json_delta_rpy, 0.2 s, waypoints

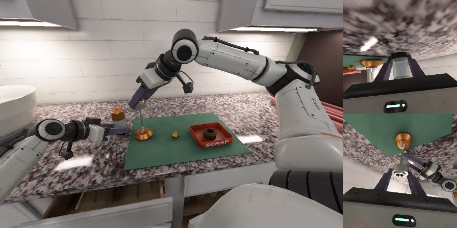R 524 -288 166, 69 17 -71, -24 97 0, 54. L 619 -238 20, 25 -83 -50, 96 29 0, 52. Base. Head -46 29. Camera 133 -65 350, 61 -63 -48, -72 -70 0

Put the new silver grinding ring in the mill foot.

{"right": {"position": {"x": -0.1, "y": 0.2, "z": -41.1}, "rotation": {"roll": 0.1, "pitch": 0.1, "yaw": 0.1}, "grip": 0.32}, "left": {"position": {"x": 0.0, "y": 0.1, "z": -1.9}, "rotation": {"roll": 0.0, "pitch": 0.2, "yaw": 0.0}, "grip": 0.32}}
